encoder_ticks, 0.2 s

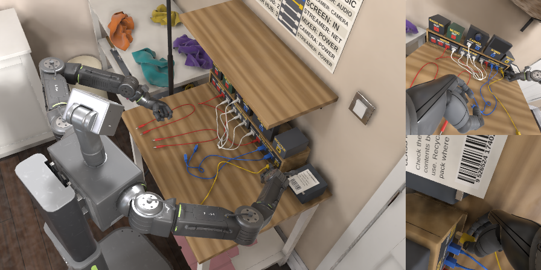R joints 74 49 -96 67 115 -36 132, 663 -260 40, 64 73 -24, -12 -21 -97, 12, tips 15 27 105, 20 51 105, 5 50 106, -9 35 50, -18 34 45. L joints 92 74 -101 128 96 -32 79, 430 122 193, -22 -86 -47, -91 1 41, 10, tips 15 -23 91, 15 -55 91, 6 -37 63, -8 -34 55, -18 -33 50. Torso joints 667. Base. Camera -209 -679 1395, 45 42 -78, 72 -69 4
2891,2604,954,2815,3357,1635,3545,12,15,27,105,20,51,105,5,50,106,-9,35,50,-18,34,45,3095,2893,902,3508,3139,1689,2951,10,15,-23,91,15,-55,91,6,-37,63,-8,-34,55,-18,-33,50,667,0,0,2048

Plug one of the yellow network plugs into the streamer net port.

2872,2596,971,2795,3378,1653,3536,0,16,38,101,19,45,103,5,45,103,-9,36,48,-17,35,44,3095,2893,902,3508,3139,1689,2951,10,15,-22,91,14,-56,91,6,-37,62,-8,-34,55,-18,-33,49,667,0,0,2048
